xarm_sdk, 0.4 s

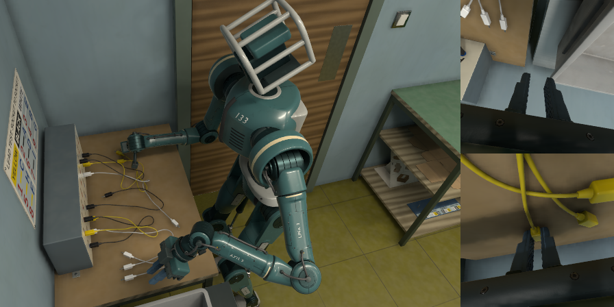R 423 -381 16, 2 -67 -74, 100 4 -1, 12. L 454 318 162, 68 0 -73, 0 100 0, 22. Base. Camera 482 843 1176, -28 -65 -70, -94 32 8
right.set_servo_cartesian([423.4, -380.6, 15.7, -179.3, 42.3, 93.0])
right.set_gripper_position(92)
left.set_servo_cartesian([453.7, 318.5, 161.6, -179.9, 42.7, 179.9])
left.set_gripper_position(169)
base.move(0.0, 0.0, 0.0)

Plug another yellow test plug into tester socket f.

right.set_servo_cartesian([429.2, -368.0, 68.4, -178.7, 42.2, 99.0])
right.set_gripper_position(0)
left.set_servo_cartesian([453.9, 318.3, 161.8, -180.0, 42.7, 179.9])
base.move(-0.1, 0.0, 0.0)
